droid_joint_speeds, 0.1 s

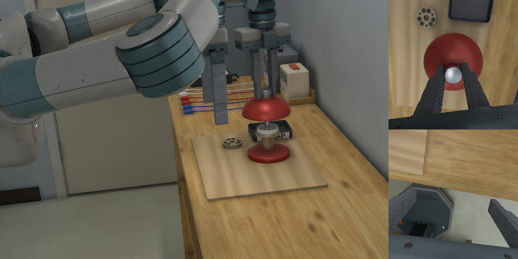R joints 109 45 -85 117 -70 100 -105, 499 -211 1021, 0 0 -100, 0 -100 0, 128. L joints 98 23 -88 82 96 -96 160, 676 106 937, 0 0 -100, 98 19 0, 29. Torso joints 590. Camera 320 -1409 1423, 10 93 -35, 99 -14 -8

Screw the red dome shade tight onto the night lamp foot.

[0.00, 0.00, 0.00, 0.00, 0.00, 0.00, 0.00, 0.00, -0.10, 0.00, -0.03, 0.02, -0.08, 0.08, 0.01, 1.00, -0.001]
